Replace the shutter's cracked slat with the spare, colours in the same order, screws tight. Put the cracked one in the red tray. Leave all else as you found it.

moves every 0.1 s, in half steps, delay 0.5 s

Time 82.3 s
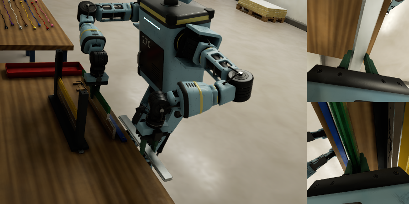C529 R462705600500600500413500451014e432617663 L530688487500600500587500549038e601612509

R500526500
R500520500
R500518500
hold
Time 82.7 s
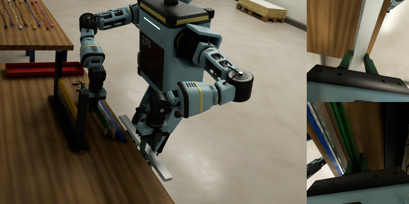C529 R462727600500600500413500451014e436632660 L530688487500600500587500549038e601612509

R500504500
hold
hold
R500504500500500500512
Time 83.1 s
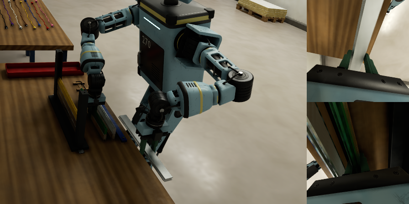C529 R462736600500600500413500451014e438637659 L530688487500600500587500549038e601612509

R500500500
hold
R500494500
R499478502
R500458500
R500432500e482450505
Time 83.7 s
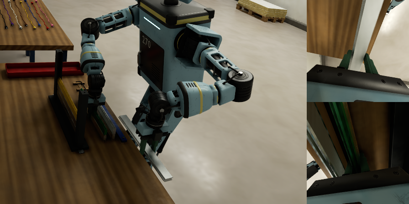C529 R462736600500600500413500451015e439638659 L530688487500600500587500549038e601612509

R500410500e479436509
R498402499e480434513
R497402497e482438514
R490400493e486440513
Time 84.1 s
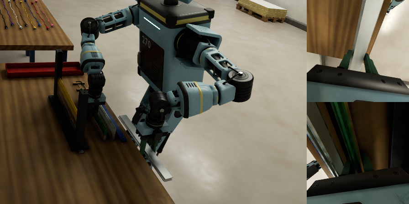C529 R462734600500600500413500451026e438636659 L530688487500600500587500549038e601612509

R478404488e489442511
R462416479e493452509
R447436473501500498500e497468503
R432460462
